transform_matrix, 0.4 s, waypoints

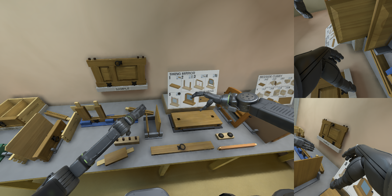R 499 -330 305, 17 55 -82, 82 39 42, 71, tips 13 -2 105, 18 81 105, 3 81 105, -11 81 102, -23 80 90. L 579 14 182, 87 8 -48, -19 96 -18, 74, tips 12 4 104, 18 -83 105, 3 -82 105, -11 -83 102, -23 -83 89. Base. Head -5 43. Camera 136 -9 714, 73 -7 -68, -9 -100 0
right matrix: -0.548 0.820 0.165 0.499 0.743 0.387 0.546 -0.330 0.384 0.422 -0.821 0.305; gripper: 0.071; thumb: 0.013 -0.002 0.105; index: 0.018 0.081 0.105; middle: 0.003 0.081 0.105; ring: -0.011 0.081 0.102; little: -0.023 0.080 0.090
left matrix: -0.447 -0.191 0.874 0.579 -0.252 0.964 0.083 0.014 -0.858 -0.183 -0.479 0.182; gripper: 0.074; thumb: 0.012 0.004 0.104; index: 0.018 -0.083 0.105; middle: 0.003 -0.082 0.105; ring: -0.011 -0.083 0.102; little: -0.023 -0.083 0.089
base: 0.000 0.000 0.000
head: -0.091 0.751

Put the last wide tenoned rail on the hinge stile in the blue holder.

right matrix: -0.548 0.820 0.165 0.499 0.743 0.387 0.545 -0.330 0.383 0.422 -0.822 0.305; thumb: 0.012 -0.003 0.105; ring: -0.011 0.082 0.102; little: -0.024 0.082 0.089
left matrix: -0.474 -0.563 0.677 0.560 -0.663 0.734 0.147 0.059 -0.580 -0.379 -0.721 0.230; middle: 0.003 -0.083 0.105
